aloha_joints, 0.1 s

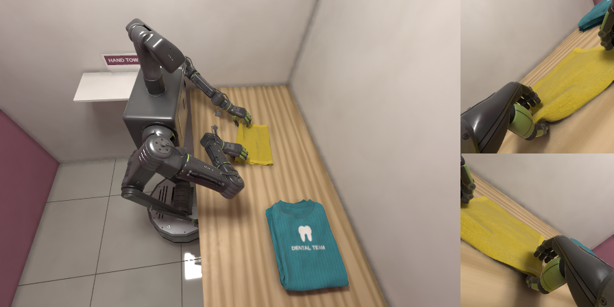R joints 56 8 -112 111 -4 -105 114, 368 39 30, 35 1 -94, 93 -6 35, 42, tips 15 18 124, 21 75 125, 4 75 125, -12 76 122, -28 78 109. L joints -11 64 -28 121 -5 -28 64, 403 268 31, 34 -12 -93, -90 23 -36, 42, tips 15 -18 124, 21 -76 125, 4 -76 125, -13 -76 122, -27 -78 109. Torso joints 462. Base. Camera 233 -625 1020, 7 56 -82, 100 -2 7
[-0.199, 1.117, -0.481, 2.108, -0.091, -0.485, 1.111, 0.44, 0.015, -0.018, 0.124, 0.021, -0.076, 0.125, 0.004, -0.076, 0.125, -0.013, -0.076, 0.122, -0.027, -0.078, 0.109, 0.981, 0.136, -1.957, 1.930, -0.067, -1.836, 1.995, 0.44, 0.015, 0.018, 0.124, 0.021, 0.075, 0.125, 0.004, 0.075, 0.125, -0.012, 0.076, 0.122, -0.028, 0.078, 0.109, 0.462, 0.000, 0.000, 0.000]

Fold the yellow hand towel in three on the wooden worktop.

[-0.152, 1.157, -0.523, 2.132, -0.014, -0.529, 1.090, 0.44, 0.015, -0.018, 0.124, 0.021, -0.076, 0.125, 0.004, -0.076, 0.125, -0.013, -0.076, 0.122, -0.027, -0.078, 0.109, 0.990, 0.143, -1.932, 1.954, -0.018, -1.833, 1.983, 0.44, 0.015, 0.018, 0.124, 0.021, 0.075, 0.125, 0.004, 0.075, 0.126, -0.012, 0.076, 0.122, -0.028, 0.078, 0.109, 0.461, 0.000, 0.000, 0.000]
